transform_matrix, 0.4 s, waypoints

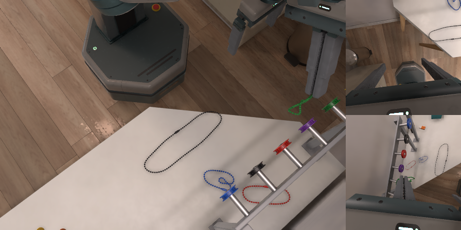R 820 -85 396, 45 -20 -87, -89 -4 -46, 3. L 601 42 169, 0 0 -100, 0 -100 0, 128. Camera 834 -409 889, -25 19 -95, 63 78 -1
right matrix: -0.062 -0.888 0.455 0.820 -0.978 -0.035 -0.203 -0.085 0.197 -0.458 -0.867 0.396; gripper: 0.003
left matrix: 1.000 0.000 -0.002 0.601 0.000 -1.000 0.001 0.042 -0.002 -0.001 -1.000 0.169; gripper: 0.128

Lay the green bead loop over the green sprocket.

right matrix: -0.101 -0.881 0.462 0.830 -0.977 0.002 -0.211 -0.085 0.185 -0.473 -0.862 0.397; gripper: 0.006
left matrix: 1.000 0.000 -0.001 0.601 0.000 -1.000 0.001 0.042 -0.001 -0.001 -1.000 0.169
